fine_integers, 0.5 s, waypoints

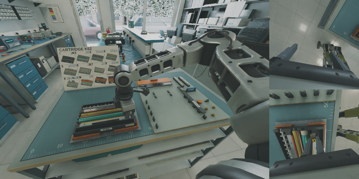R 391 -122 65, 0 0 -100, -100 8 0, 13. L 333 391 220, 0 0 -100, 0 -100 0, 110. Base. Head -25 37. Camera 118 -37 428, 72 -34 -60, -42 -91 0
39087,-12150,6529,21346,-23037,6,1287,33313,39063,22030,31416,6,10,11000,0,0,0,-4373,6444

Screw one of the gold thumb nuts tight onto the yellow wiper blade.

39090,-12138,6358,21399,-22990,14,2787,33315,39126,22079,31421,6,2,11000,-1,-1,-3,-4336,6442
